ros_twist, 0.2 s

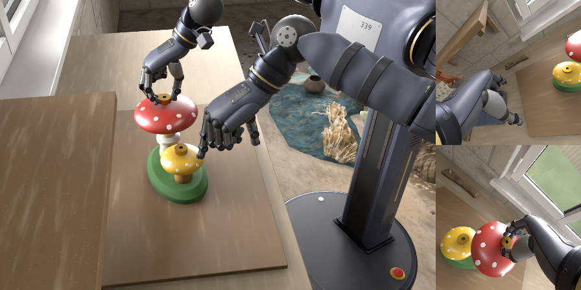R 539 -145 217, 1 2 -100, 94 -33 1, 24, tips 15 26 125, 24 66 125, 6 65 125, -10 42 59, -21 40 54. L 541 140 275, 0 0 -100, -98 18 0, 62, tips 15 7 124, 15 -97 126, 6 -43 74, -10 -40 66, -22 -39 60. Base. Camera 859 674 793, -38 -67 -64, -87 50 -1

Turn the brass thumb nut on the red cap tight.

right_twist: {linear: {x: -0.001, y: -0.004, z: -0.001}, angular: {x: 0.02, y: -0.03, z: -1.52}}
right_gripper: {position: 0.009}
right_thumb: {thumb_x: -0.001, thumb_y: 0.026, thumb_z: -0.006}
right_index: {index_x: -0.001, index_y: -0.011, index_z: -0.001}
right_middle: {middle_x: 0.000, middle_y: -0.005, middle_z: -0.003}
right_ring: {ring_x: 0.000, ring_y: 0.000, ring_z: 0.000}
right_little: {little_x: 0.000, little_y: 0.000, little_z: 0.000}
left_twist: {linear: {x: 0.000, y: 0.000, z: 0.000}, angular: {x: 0.00, y: 0.00, z: 0.00}}
left_gripper: {position: 0.062}
left_thumb: {thumb_x: 0.000, thumb_y: 0.000, thumb_z: 0.000}
left_index: {index_x: 0.000, index_y: 0.000, index_z: 0.000}
left_middle: {middle_x: 0.000, middle_y: 0.000, middle_z: 0.000}
left_ring: {ring_x: 0.000, ring_y: 0.000, ring_z: 0.000}
left_little: {little_x: 0.000, little_y: 0.000, little_z: 0.000}
cmd_vel: {linear: {x: 0.000, y: 0.000}, angular: {z: 0.00}}
